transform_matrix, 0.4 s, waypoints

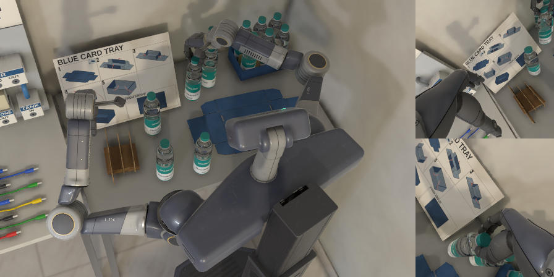R 629 -227 231, -1 0 -100, 98 20 -1, 23, tips 15 23 124, 24 60 125, 6 61 125, -10 43 56, -22 42 51. L 529 228 353, 0 0 -100, -91 42 0, 96, tips 15 12 123, 21 -106 124, 4 -106 125, -13 -107 122, -28 -104 102. Base. Camera -351 547 1635, 41 -37 -84, -59 -81 7
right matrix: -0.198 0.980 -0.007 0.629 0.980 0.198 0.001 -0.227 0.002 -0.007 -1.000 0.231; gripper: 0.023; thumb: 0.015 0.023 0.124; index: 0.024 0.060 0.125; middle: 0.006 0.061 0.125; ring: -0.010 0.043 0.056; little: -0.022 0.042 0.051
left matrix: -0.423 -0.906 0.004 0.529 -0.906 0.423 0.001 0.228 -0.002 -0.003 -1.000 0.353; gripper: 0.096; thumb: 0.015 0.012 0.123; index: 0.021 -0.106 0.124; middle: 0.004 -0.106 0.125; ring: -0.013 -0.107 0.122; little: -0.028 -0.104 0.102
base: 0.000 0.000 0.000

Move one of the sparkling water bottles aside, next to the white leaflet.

right matrix: -0.261 0.965 0.003 0.713 0.965 0.261 0.001 -0.256 0.000 0.003 -1.000 0.232; gripper: 0.009; thumb: 0.016 0.042 0.119; index: 0.022 0.050 0.122; middle: 0.005 0.052 0.122; ring: -0.011 0.043 0.056; little: -0.021 0.041 0.051
left matrix: -0.423 -0.906 0.003 0.528 -0.906 0.423 0.001 0.229 -0.002 -0.002 -1.000 0.353
